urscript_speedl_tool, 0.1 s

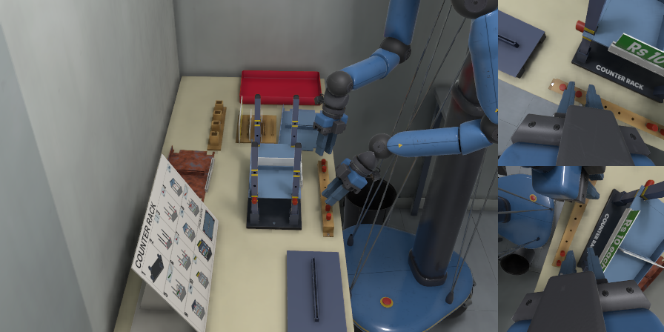R 231 1079 1411, -15 98 -17, -82 -21 -53, 25. L 239 1156 1276, -63 76 -14, -22 0 98, 25. Base. Camera 1246, 0 63 78, 100 0 0

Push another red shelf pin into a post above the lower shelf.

speedl(in_tool([-0.044, -0.049, 0.048, 0.08, 0.39, 0.55]), a=5) # right
rq_move(188) # right
speedl(in_tool([0.000, 0.000, 0.000, 0.00, 0.00, 0.00]), a=5) # left
rq_move(188) # left
set_base([0.000, 0.000, 0.00])
